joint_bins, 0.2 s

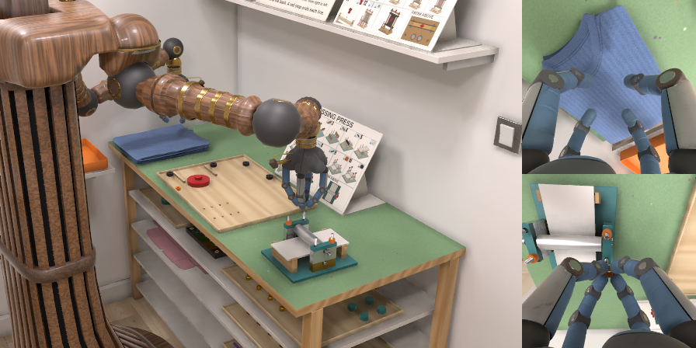R joints 79 90 -105 122 82 -76 7, 526 -428 153, 0 1 -100, 80 60 0, 13, tips 0 -16 179, 16 0 179, 0 17 179, -16 0 179. L joints 62 48 -57 93 44 -116 98, 664 507 137, 0 0 -100, 0 -100 0, 70, tips 0 45 179, 45 0 179, 0 -45 179, -45 0 179. Torso joints 369. Base. Camera -706 -1750 1030, 58 71 -40, 78 -62 1

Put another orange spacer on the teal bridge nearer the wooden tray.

129 126 126 126 126 129 125 0 128 128 128 128 129 128 128 128 128 128 128 128 128 128 128 128 128 128 128 91 128 128 128 128 128 128 128 128 128 128 128 128 128 128 128 128
